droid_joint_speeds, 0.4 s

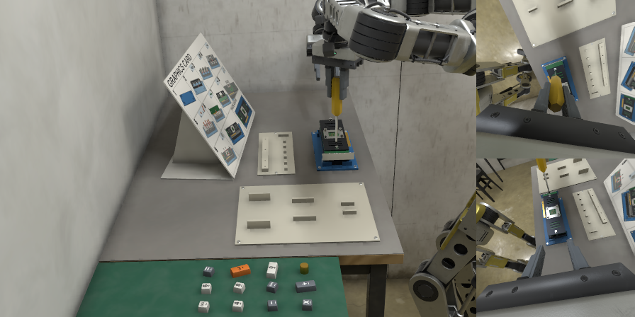R joints 83 15 -84 61 -54 80 100, 478 41 154, -37 60 -71, 85 53 0, 44. L joints 133 66 -123 126 -72 87 144, 341 264 202, 0 0 -100, 100 -2 0, 22. Torso joints 431. Base. Camera -238 1463 722, 53 -71 -46, -82 -57 -7

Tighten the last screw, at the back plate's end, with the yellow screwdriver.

[0.00, 0.00, 0.00, 0.00, 0.00, 0.00, 0.00, 0.60, -0.03, 0.00, -0.01, 0.02, -0.03, -0.03, 0.01, 1.00, 0.000, 0.000, 0.000, 0.000]
